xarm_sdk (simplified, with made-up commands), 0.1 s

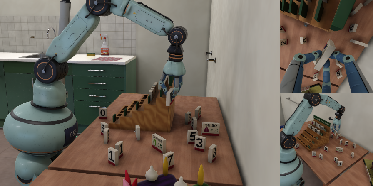R 525 9 1029, -7 10 -99, 98 -15 -9, 17, tips 0 -22 147, 11 8 146, -12 7 146. Base. Camera 613 -1229 1333, -18 96 -24, 98 18 0
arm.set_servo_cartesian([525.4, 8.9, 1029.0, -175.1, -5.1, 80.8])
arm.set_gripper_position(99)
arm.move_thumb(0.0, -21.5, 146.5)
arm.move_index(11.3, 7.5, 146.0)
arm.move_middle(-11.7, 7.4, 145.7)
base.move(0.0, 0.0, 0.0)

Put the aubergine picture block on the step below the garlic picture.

arm.set_servo_cartesian([473.3, 16.5, 1046.0, -175.9, -5.9, 81.9])
arm.set_gripper_position(9)
arm.move_thumb(0.0, -15.4, 144.1)
arm.move_index(8.4, 4.0, 144.2)
arm.move_middle(-9.1, 4.2, 144.0)
